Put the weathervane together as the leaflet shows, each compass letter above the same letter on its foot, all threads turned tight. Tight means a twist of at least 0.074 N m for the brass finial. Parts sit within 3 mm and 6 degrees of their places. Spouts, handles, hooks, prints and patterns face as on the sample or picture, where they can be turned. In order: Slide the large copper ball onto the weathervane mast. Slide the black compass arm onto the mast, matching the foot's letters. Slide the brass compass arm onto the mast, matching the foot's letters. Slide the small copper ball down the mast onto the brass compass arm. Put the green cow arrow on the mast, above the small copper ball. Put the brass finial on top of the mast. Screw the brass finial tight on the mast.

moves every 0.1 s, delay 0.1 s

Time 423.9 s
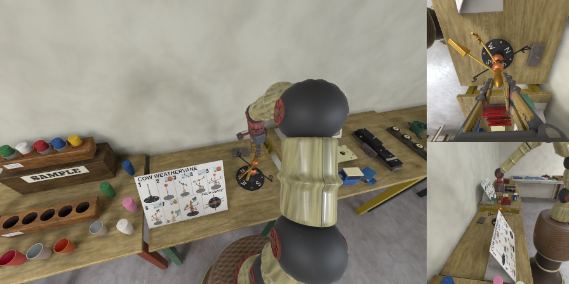C547 R563676396522598502489501599023e544544310

R500499500500557500500
R500499500500557500500
R501499500500557500500
R501499500500556500510
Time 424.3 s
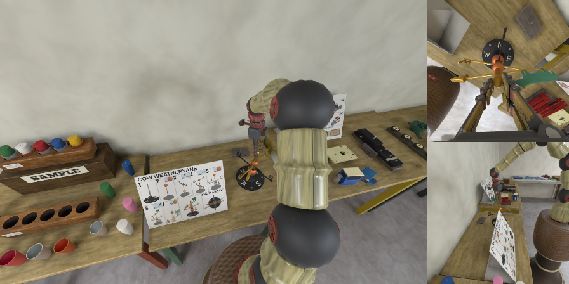C547 R563676396515598485565501576023e545549319

R501500499500551499507
R501499499500543498500
R500499499500529499500
R500499499500513499500
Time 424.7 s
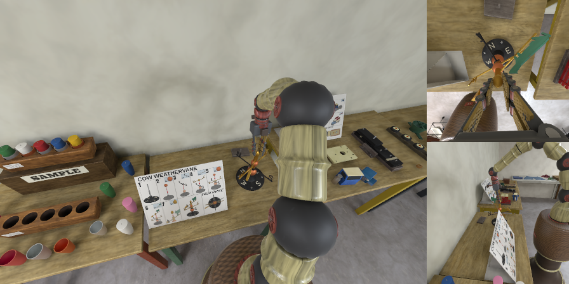C547 R564676397502597478599501514026e550552324

hold
hold
hold
hold
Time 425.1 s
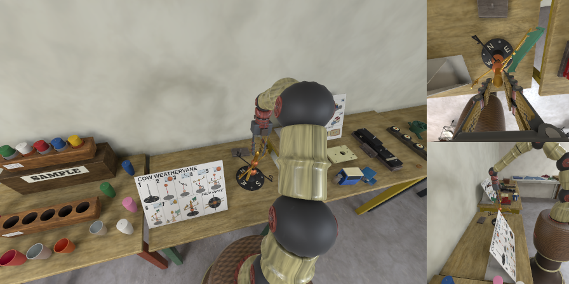C547 R564676397502597478599500512030e550552324

R499499498502486500500
R499499497503471501500
R498498497504457502500
R498497497505448503500
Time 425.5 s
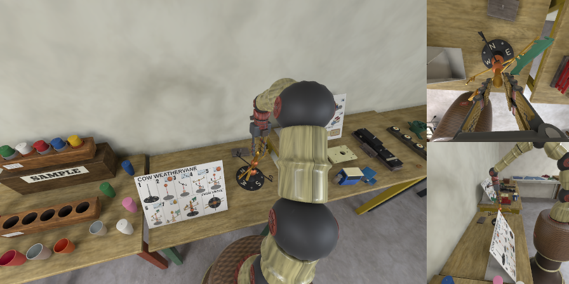C547 R563676397508598483589501546030e548550321

R499498497505444503500
R500498497504443504500
R500498498503443505500
R501499498501444505500
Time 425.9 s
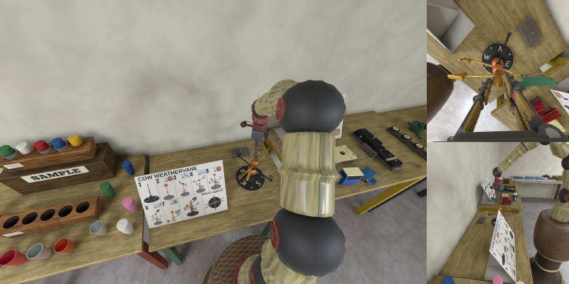C547 R563676396510599497527500596030e547546314

R501499498500445505500
R501499498499445505500
R500499499498445505500
R500499499497444504500
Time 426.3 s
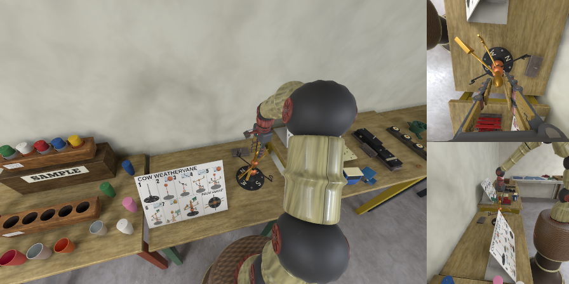C547 R564677396503600501451500587030e549545312

R500499499498443503500
R500498499499443501500
R500498498500444500500
R499498498500443499500
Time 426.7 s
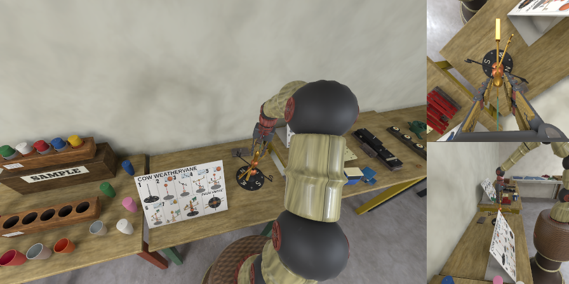C547 R564677396500600500406500534030e550545312

R499498498500443500500
R499498499500443500500
R500498499500444500500
R500498499500443499500
